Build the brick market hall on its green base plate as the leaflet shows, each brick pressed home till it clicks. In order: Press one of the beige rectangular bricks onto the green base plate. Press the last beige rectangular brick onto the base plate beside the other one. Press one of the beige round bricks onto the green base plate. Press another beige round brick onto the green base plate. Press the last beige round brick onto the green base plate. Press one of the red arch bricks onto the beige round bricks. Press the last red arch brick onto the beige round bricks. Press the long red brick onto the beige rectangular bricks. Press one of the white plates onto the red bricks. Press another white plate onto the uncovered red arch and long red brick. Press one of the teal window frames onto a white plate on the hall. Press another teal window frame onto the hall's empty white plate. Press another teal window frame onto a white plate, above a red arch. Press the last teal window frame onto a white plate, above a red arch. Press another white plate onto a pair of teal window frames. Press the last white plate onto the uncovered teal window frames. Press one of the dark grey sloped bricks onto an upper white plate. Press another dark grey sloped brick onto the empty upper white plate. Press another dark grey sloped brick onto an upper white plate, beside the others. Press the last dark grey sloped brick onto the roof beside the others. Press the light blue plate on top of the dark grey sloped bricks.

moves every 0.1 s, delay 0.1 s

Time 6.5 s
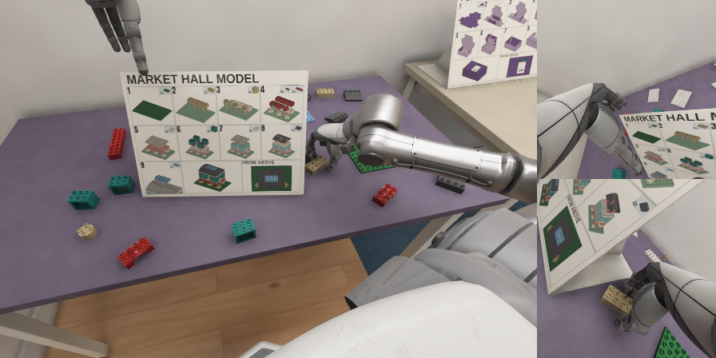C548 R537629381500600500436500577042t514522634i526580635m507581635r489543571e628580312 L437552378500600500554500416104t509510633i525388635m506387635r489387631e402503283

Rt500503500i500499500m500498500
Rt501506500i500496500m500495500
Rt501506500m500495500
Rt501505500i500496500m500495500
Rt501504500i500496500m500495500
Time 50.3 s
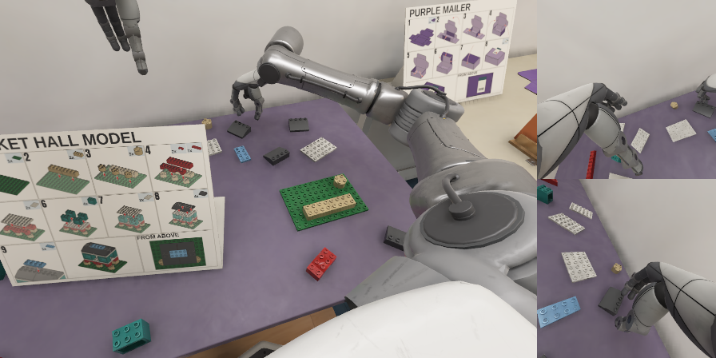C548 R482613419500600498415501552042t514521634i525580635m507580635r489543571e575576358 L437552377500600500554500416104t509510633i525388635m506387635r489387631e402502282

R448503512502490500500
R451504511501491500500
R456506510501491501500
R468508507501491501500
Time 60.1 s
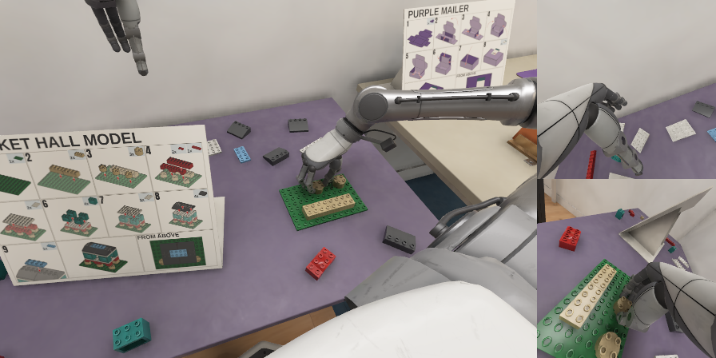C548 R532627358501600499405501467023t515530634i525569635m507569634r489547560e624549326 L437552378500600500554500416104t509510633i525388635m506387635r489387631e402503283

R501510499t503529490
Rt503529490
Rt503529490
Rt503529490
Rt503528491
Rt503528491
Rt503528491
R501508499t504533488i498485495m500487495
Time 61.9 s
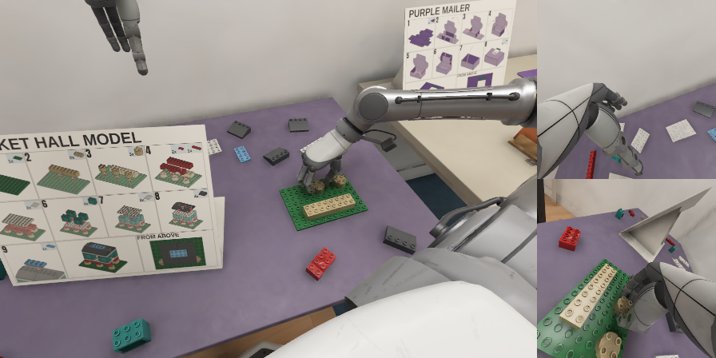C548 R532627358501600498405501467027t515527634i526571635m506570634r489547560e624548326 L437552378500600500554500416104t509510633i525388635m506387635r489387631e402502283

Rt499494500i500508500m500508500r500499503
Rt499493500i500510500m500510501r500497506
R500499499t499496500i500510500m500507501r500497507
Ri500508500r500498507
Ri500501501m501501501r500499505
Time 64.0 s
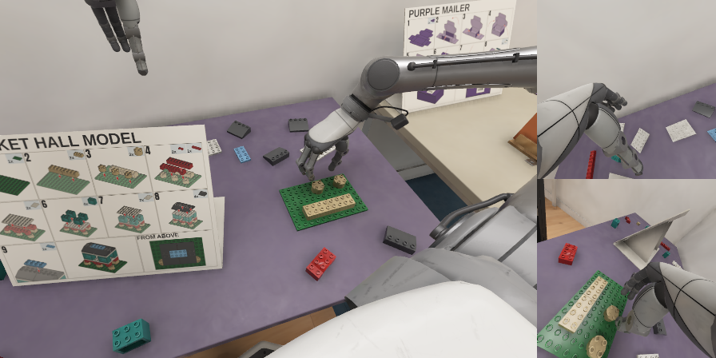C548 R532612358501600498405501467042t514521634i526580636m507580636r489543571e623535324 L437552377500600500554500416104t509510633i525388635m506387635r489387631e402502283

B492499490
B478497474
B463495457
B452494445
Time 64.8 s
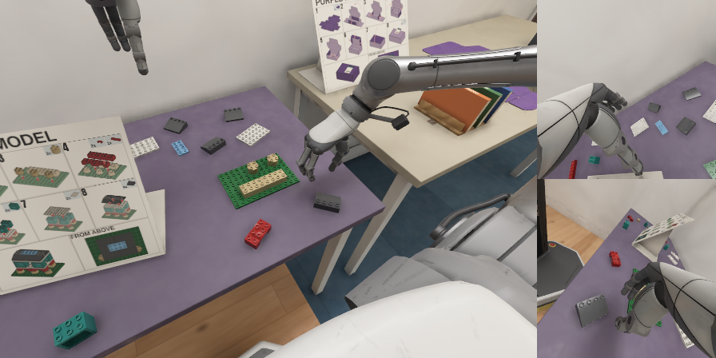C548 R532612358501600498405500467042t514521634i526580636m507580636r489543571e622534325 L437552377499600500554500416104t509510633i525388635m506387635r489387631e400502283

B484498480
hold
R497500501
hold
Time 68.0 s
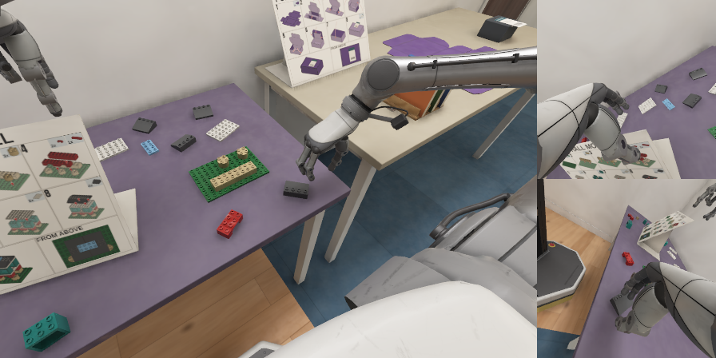C548 R532612358501600498405501467042t514521634i526580636m507580636r489543571e624535325 L408556346500600501565501424074t511493634i526400636m506405635r489457572e374500254

L462503457499495500500t502490500i500510500m500511500
L462503457499494500500t501492500i500510500m500505500e482503456
L462504457499494500500t500498500i500511500m500504500e485503455
L463503458499495500500t500498500i500505500e486505454
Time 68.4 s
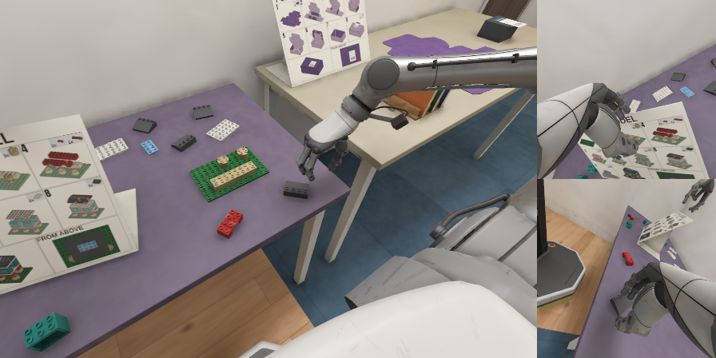C548 R532612358501600498405501467042t514521634i526580636m507580636r489543571e624535325 L392558328500600501571500429050t513481634i525412636m506418635r489457572e364501234

L463503458499495500500t500502500i500501500m501500500e488508454
L463504458500495500500t500493499i500502499m500504499r500500499e491509453
L463504458500495500500t500499500i500502500m500501500r500500499e494509452
L462503458499495500500t500496500i500503500m500502500
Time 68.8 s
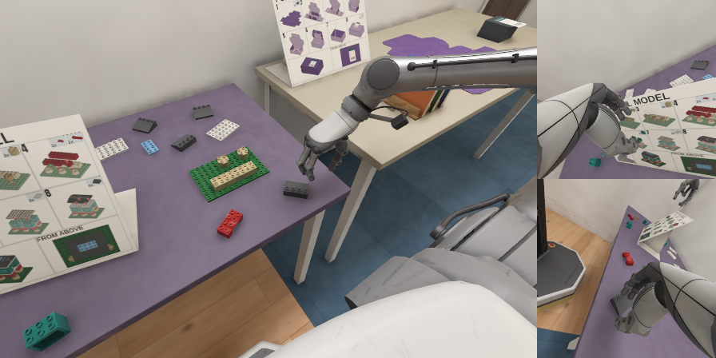C548 R532612358501600498405501467042t514521634i526580636m507580636r489543571e624535325 L376559310500600501576500435045t514480634i526418635m507419635r489457571e359504213

L463503458499495500500t500502500i500500501m500499500r500500501
L463504458499495500500t500501500m500499500r500500501
L463504458500495500500
L463504458500494500500
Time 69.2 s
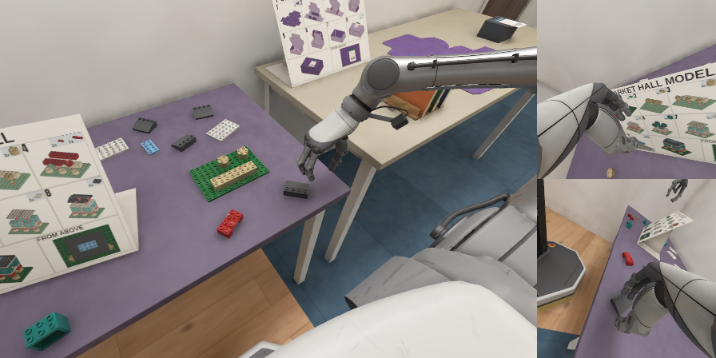C548 R532612358501600498405501467042t514521634i526580636m507580636r489543571e624535325 L360561292500600500581500441042t514478634i526420636m507420635r489457571e359509192

L463504458500494500500i500501499
L463503458499495500500
L464503458499495501500
L464504458500495501500
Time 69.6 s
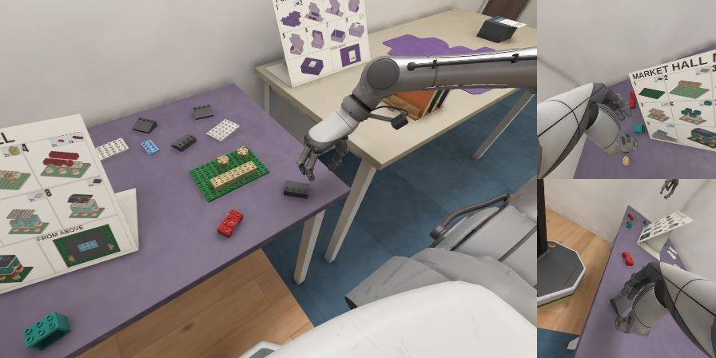C548 R532612358501600498405501467042t514521634i526580636m507580636r489543571e624535325 L344563275501600500585499447042t514478634i525420635m507420635r489457572e363514173

L464504459500495500500
L464504459500495500500
L465506461500495501500
L469511464500494501500
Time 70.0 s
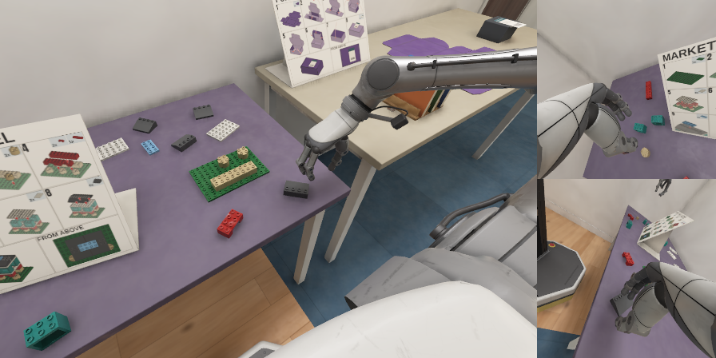C548 R532612358501600498405501467042t514521634i526580636m507580636r489543571e624535325 L328565257501600500589499454042t514478634i526420635m507420635r489457572e369517160

L477521473500494500500
L485533482500495500500
L493543491500495501500
L498550496500495501500
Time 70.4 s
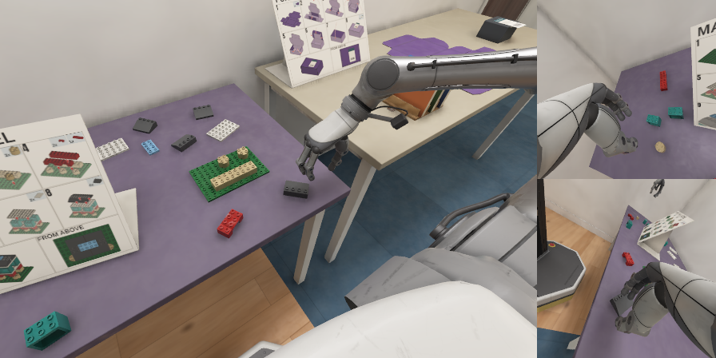C548 R532612358501600498405501467042t514521634i526580636m507580636r489543571e624535325 L317574245501600500592499461042t514478634i526420635m507420635r489457572e372518154

L501553499500495500500
L501555500500495500500
L501553500500495501500
L501550499500495501500
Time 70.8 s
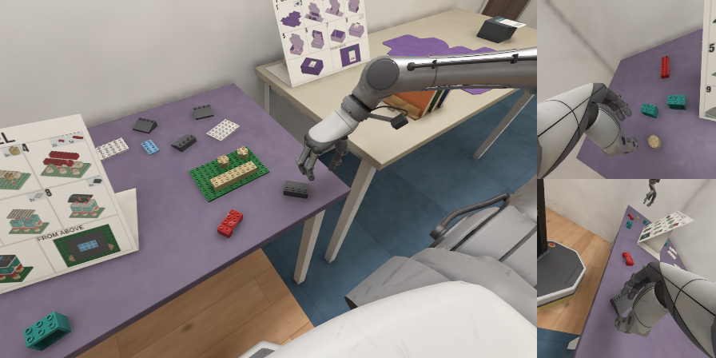C548 R532612358501600498405501467042t514521634i526580636m507580636r489543571e624535325 L316597245501600500595499468042t514478634i526420635m507420635r489457572e369519159

L501543499500495500500
L501534499500495500500e488505520
L501523499e492501515
L501510500500498501500
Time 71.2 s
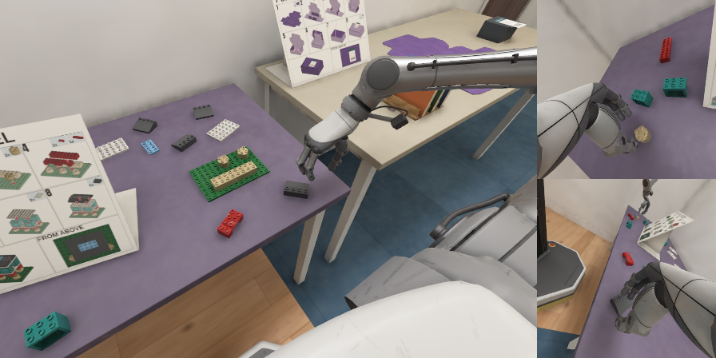C548 R532612358501600498405501467042t514521634i526580636m507580636r489543571e624535325 L317617244501600500597499475042t514478634i526420635m507420635r489457572e364522166

L501504499
hold
hold
hold
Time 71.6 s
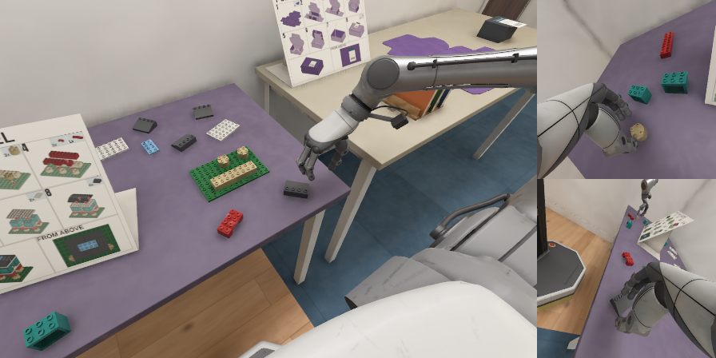C548 R532612358501600498405501467042t514521634i526580636m507580636r489543571e624535325 L317620244500600500597500477042t514478634i526420635m507420635r489457572e362522168

hold
hold
hold
L501498499
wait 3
L501502500
L502507500
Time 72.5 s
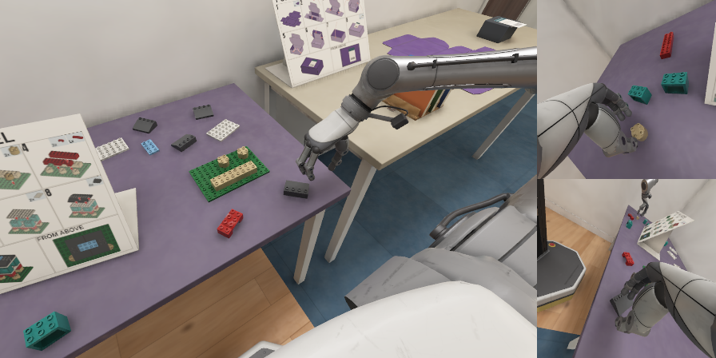C548 R532612358501600498405501467042t514521634i526580636m507580636r489543571e624535325 L317620244500600500597500477042t514478634i526420635m507420635r489457572e363521168

L502512500
L502516501501500500500
L501514500
L501509499
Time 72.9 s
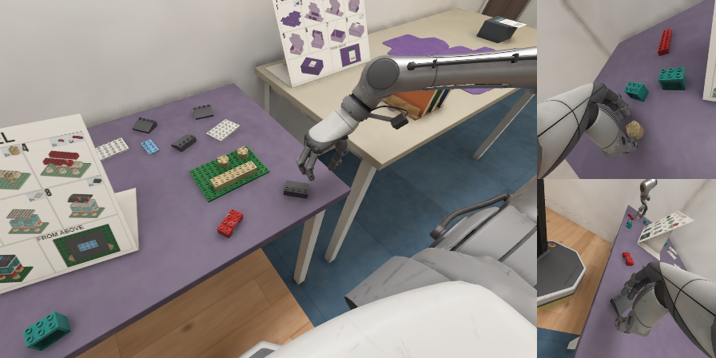C548 R532612358501600498405501467042t514521634i526580636m507580636r489543571e624535325 L317625245500600500597500477042t514478634i526420635m507420635r489457572e361523171

hold
hold
hold
Lt500497500i500502500m500503500
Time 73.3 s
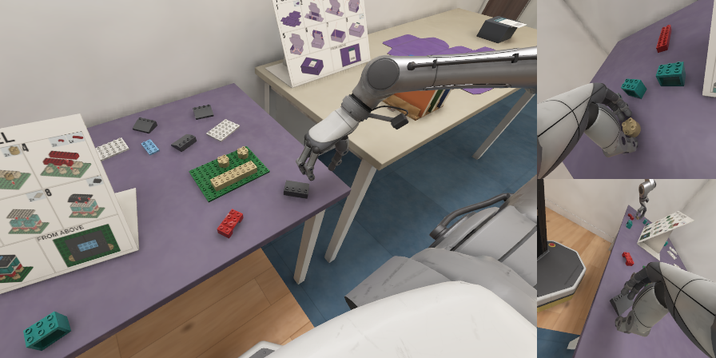C548 R532612358501600498405501467042t514521634i526580636m507580636r489543571e624535325 L317627245500600500597500477042t514478634i526420635m507420635r489457572e360523172

Lt501496500i500504500m500505500
hold
Lt501497500i500504500m500505500
Lt500497500i500504500m500504500
Lm500504500
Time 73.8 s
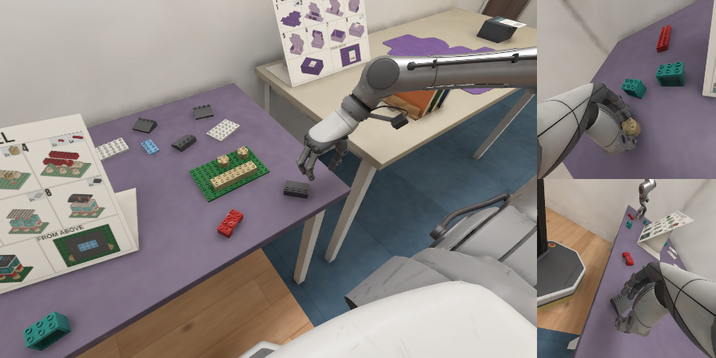C548 R532612358501600498405501467042t514521634i526580636m507580636r489543571e624535325 L317627245500600500597500477033t515474634i525425635m507426635r489457572e360523172

Lt500497500i500504500m500504500
Lt500497500i500504500m500504500
Lt500500501m500505500
Lt500499500i500499500m501500500
L500500500t501488497i499504499m500504498r500500498
Lt502477493i499508497m500507496r500500497
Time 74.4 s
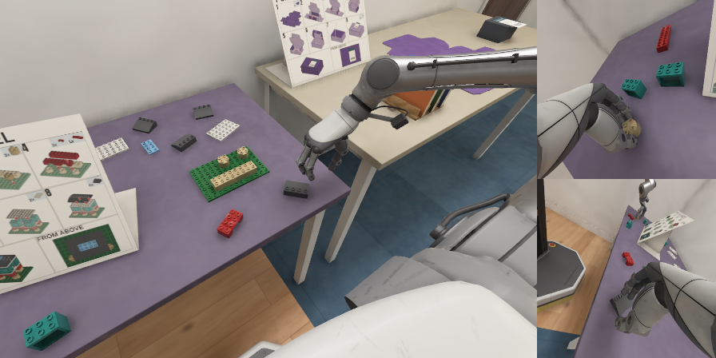C548 R532612358501600498405501467042t514521634i526580636m507580636r489543571e624535325 L317627245500600500597500477028t515473635i526429635m507430636r489457572e360523172

Lt502480494m499509496r500500497
Lt502481495i499510498m499510497r500500497
Lt501482495i498510498r500500497
Lt501482495r500500497
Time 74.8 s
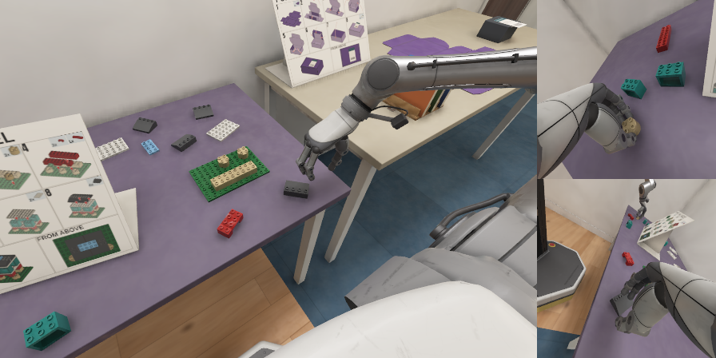C548 R532612358501600498405501467042t514521634i526580636m507580636r489543571e624535325 L317627245500600500597500477024t515470634i526429635m506431635r489457568e360523172

L501498499t501482495r500500497
L501495499t501481495i499510497r500499497
L501489499t501481495m500509496r500499497
L501481499t501481495r500499497
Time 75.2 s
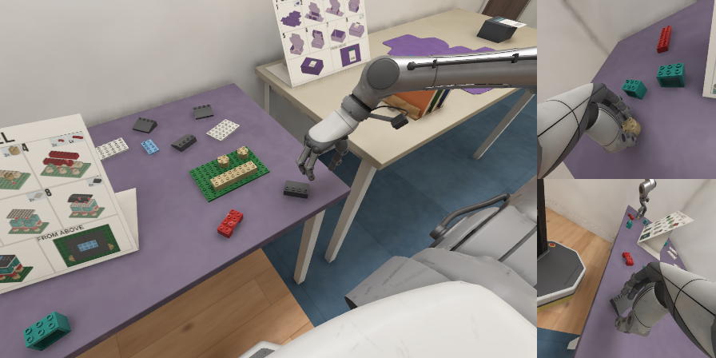C548 R532612358501600498405501467042t514521634i526580636m507580636r489543571e624535325 L317626245500600500597500477024t515470634i525429635m506431635r489456564e361523172

L501472500t501481494
L502464501t501481494r500499498
L508462504500501500500t501481494
L517467508500502500500t501479494r500498499
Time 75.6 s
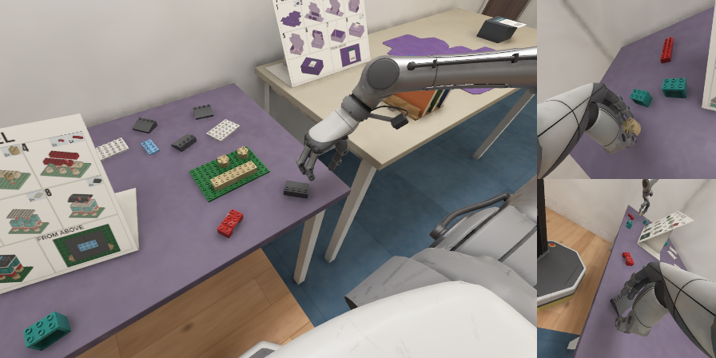C548 R532612358502600498405501467042t514521634i526580636m507580636r489543571e624535325 L318613245500600500597500477024t515470634i526430635m506431635r489455561e364521166

L529477513500504499500t501477493i498512497m500510496
L539489519500505499500t502474491i498513496m500512495
L545497522500505500500t502473491i498514496
L548500524500505500500t502473491
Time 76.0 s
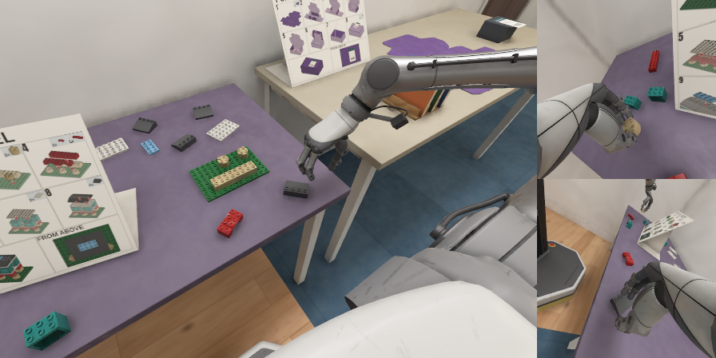C548 R532612358501600498405501467042t514521634i526580636m507580636r489543571e624535325 L331606252500600500596500471024t515470634i526430635m507431635r489453560e365520164

L550502524500506500500t502473491
L551502524500506499500t502473491e488496531
L550502524500505499500t502473491e486497536
L550501524499505500500t502473491e485498542
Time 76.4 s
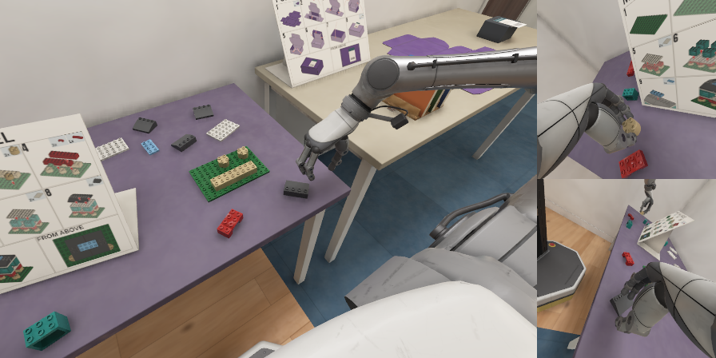C548 R532612358502600498405501467042t514521634i526580636m507580636r489543571e624535325 L352606263500600501593500463023t515470634i526430635m507431635r489453560e361519173

L550503524499506500500t502473491e485500546
L550502524500506499500t502473491e489500553
L550502524500506499500t502473491
L550501524500506499500t502473491
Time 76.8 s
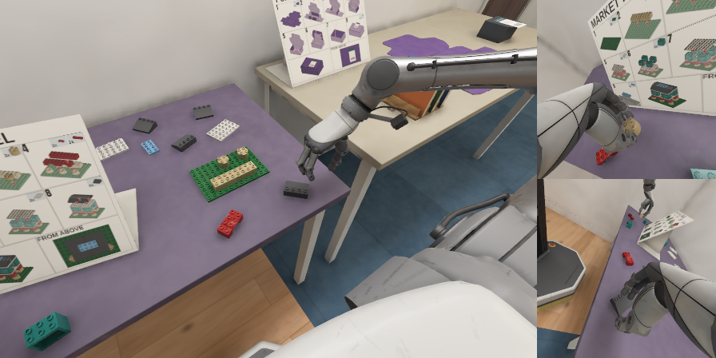C548 R532612358502600498405501467042t514521634i526580636m507580636r489543571e624535325 L374608273500600500590500456023t515470634i526430635m507431635r489453560e355519193

L549502524500506499500t502473491
L549502524500506500500t502473491e503503569
L550502524500505500500t502473491e509504573
L550502524500505500500t502473491e515506572
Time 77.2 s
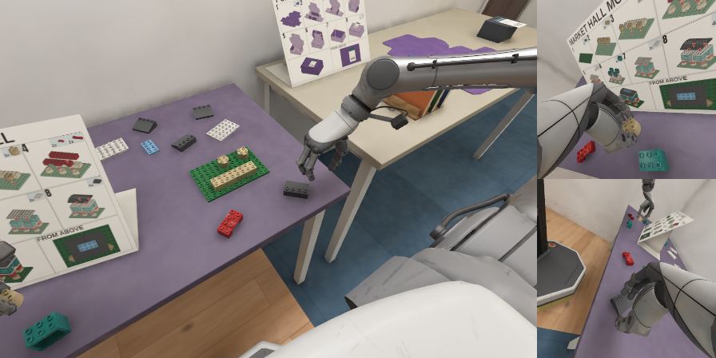C548 R532612358502600498405501467042t514521634i526580636m507580636r489543571e624535325 L395609284500600500586500448023t515470634i526430635m507431635r489453560e354520221

L550502524500506499500t502473491e521507568
L549502523500506499500t502473491
L549502523500506500500t502473491
L549502523501506500500t502473491
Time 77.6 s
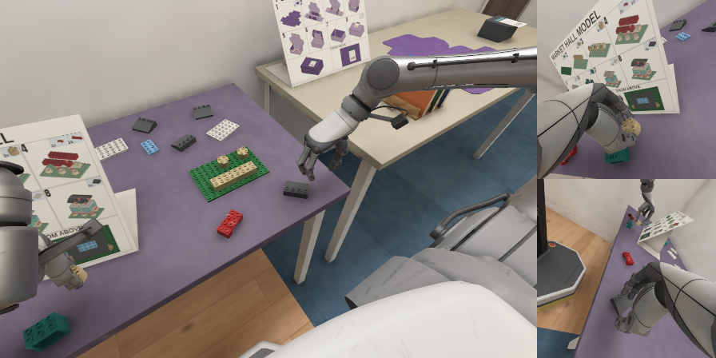C548 R532612358502600498405501467042t514521634i526580636m507580636r489543571e624535325 L416610294500600500581500442023t515470634i526430635m507431635r489453560e362522250

L549502524501506499500t502473491
L549502523500506499500t502473491
L547501524500505499500t502473491
L544501527501505499500t502473491
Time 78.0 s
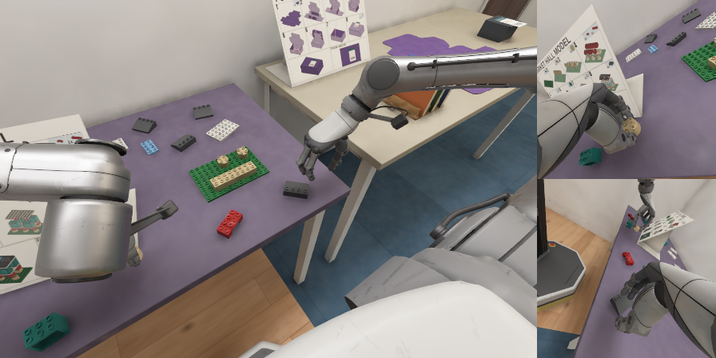C548 R532612358502600498405501467042t514521634i526580636m507580636r489543571e623535325 L438611305500600500576500435023t515470634i526430635m507431635r489453560e378526274

L536502531501506500500t502473491
L526502537500506500500t502473491
L516501544500506499500t501473491
L507501550501506499500t501473491
